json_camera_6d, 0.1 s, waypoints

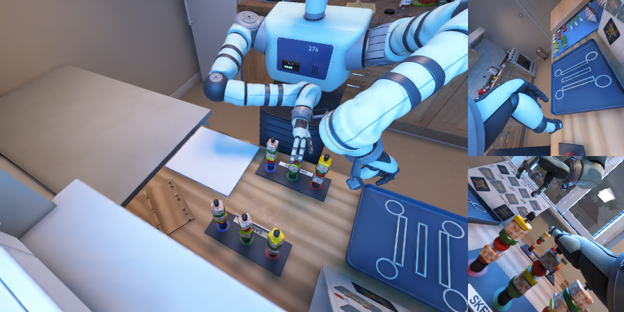R 192 3 659, -11 93 36, -33 31 -89, 25, tips 46 87 62, 23 121 81, 3 129 86. L 300 61 484, 8 60 80, -100 8 3, 27, tips 13 -12 105, 13 -67 105, 5 -37 62. Base. Camera 634, -8 -63 -77
{"right": {"position": [0.192, 0.003, 0.659], "rotation": [0.939, 0.214, -0.270, -0.327, 0.312, -0.892], "gripper": 0.025, "thumb": [0.046, 0.087, 0.062], "index": [0.023, 0.121, 0.081], "middle": [0.003, 0.129, 0.086]}, "left": {"position": [0.300, 0.061, 0.484], "rotation": [0.047, 0.795, -0.605, -0.996, 0.084, 0.033], "gripper": 0.027, "thumb": [0.013, -0.012, 0.105], "index": [0.013, -0.067, 0.105], "middle": [0.005, -0.037, 0.062]}, "base": [0.000, 0.000, 0.000]}

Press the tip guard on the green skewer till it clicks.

{"right": {"position": [0.192, 0.009, 0.666], "rotation": [0.939, 0.212, -0.270, -0.327, 0.314, -0.891], "gripper": 0.025, "thumb": [0.047, 0.088, 0.061], "index": [0.023, 0.120, 0.081], "middle": [0.003, 0.128, 0.087]}, "left": {"position": [0.300, 0.061, 0.484], "rotation": [0.039, 0.787, -0.615, -0.996, 0.077, 0.036], "gripper": 0.028, "thumb": [0.013, -0.011, 0.105], "index": [0.013, -0.067, 0.105], "middle": [0.005, -0.037, 0.062]}, "base": [0.001, 0.000, 0.000]}
